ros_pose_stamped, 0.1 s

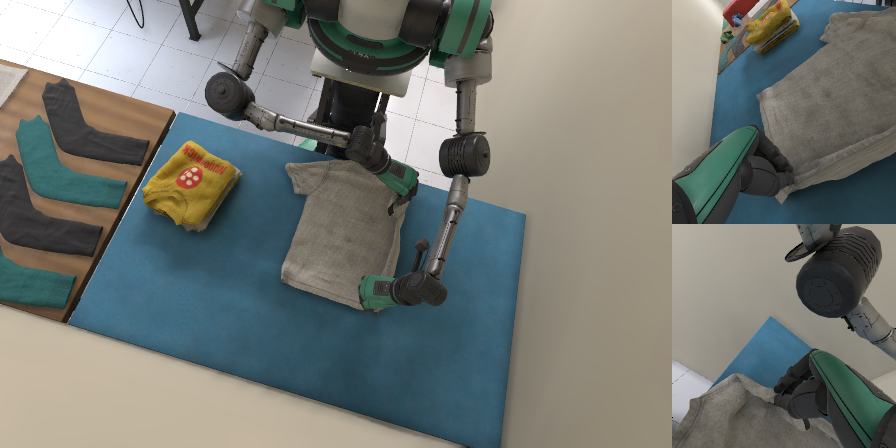R 349 191 94, 1 18 -98, 5 98 18, 0, tips 14 40 125, 21 53 126, 4 52 126, -12 47 121, -28 49 109. L 626 189 47, -1 16 -99, -5 99 16, 0, tips 13 -37 126, 18 -49 125, 3 -49 125, -13 -47 121, -28 -49 110. Base. Camera 854 52 1031, -36 0 -93, -25 96 9
right_pose: {position: {x: 0.3493, y: 0.1912, z: 0.0944}, orientation: {x: 0.025, y: 0.996, z: 0.089, w: 0.002}}
right_gripper: {position: 0.0000}
right_thumb: {thumb_x: 0.0145, thumb_y: 0.0402, thumb_z: 0.1251}
right_index: {index_x: 0.0210, index_y: 0.0534, index_z: 0.1263}
right_middle: {middle_x: 0.0040, middle_y: 0.0523, middle_z: 0.1260}
right_ring: {ring_x: -0.0125, ring_y: 0.0471, ring_z: 0.1215}
right_little: {little_x: -0.0279, little_y: 0.0492, little_z: 0.1087}
left_pose: {position: {x: 0.6255, y: 0.1892, z: 0.0469}, orientation: {x: 0.025, y: -0.996, z: -0.081, w: 0.002}}
left_gripper: {position: 0.0000}
left_thumb: {thumb_x: 0.0127, thumb_y: -0.0369, thumb_z: 0.1255}
left_index: {index_x: 0.0178, index_y: -0.0494, index_z: 0.1250}
left_middle: {middle_x: 0.0033, middle_y: -0.0485, middle_z: 0.1246}
left_ring: {ring_x: -0.0126, ring_y: -0.0473, ring_z: 0.1213}
left_little: {little_x: -0.0279, little_y: -0.0490, little_z: 0.1096}
base: {forward: 0.0000, left: 0.0000, turn_left: 0.000}

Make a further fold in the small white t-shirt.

right_pose: {position: {x: 0.3487, y: 0.1699, z: 0.0929}, orientation: {x: 0.025, y: 0.995, z: 0.097, w: 0.001}}
right_thumb: {thumb_x: 0.0169, thumb_y: 0.0638, thumb_z: 0.1154}
right_index: {index_x: 0.0197, index_y: 0.0388, index_z: 0.1203}
right_middle: {middle_x: 0.0046, middle_y: 0.0458, middle_z: 0.1229}
right_ring: {ring_x: -0.0125, ring_y: 0.0474, ring_z: 0.1217}
right_little: {little_x: -0.0279, little_y: 0.0497, little_z: 0.1092}
left_pose: {position: {x: 0.6253, y: 0.1829, z: 0.0484}, orientation: {x: 0.024, y: -0.995, z: -0.093, w: 0.002}}
left_thumb: {thumb_x: 0.0177, thumb_y: -0.0630, thumb_z: 0.1158}
left_index: {index_x: 0.0193, index_y: -0.0370, index_z: 0.1199}
left_middle: {middle_x: 0.0042, middle_y: -0.0440, middle_z: 0.1223}
left_ring: {ring_x: -0.0126, ring_y: -0.0472, ring_z: 0.1213}
left_little: {little_x: -0.0278, little_y: -0.0490, little_z: 0.1096}
base: {forward: 0.0000, left: 0.0001, turn_left: 0.000}
